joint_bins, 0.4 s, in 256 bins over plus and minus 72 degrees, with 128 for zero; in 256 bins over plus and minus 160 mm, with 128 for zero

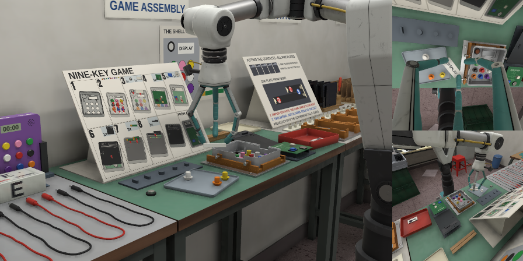R joints 111 20 -104 104 -85 85 14, 469 2 874, 8 -13 -99, -40 -91 9, 49, tips 0 -33 199, 22 13 198, -27 20 199. Torso joints 266. Camera -253 887 1151, 65 -73 -22, -75 -67 1

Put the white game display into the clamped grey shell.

129 146 126 137 119 124 72 50 128 128 128 128 128 128 128 128 128 128
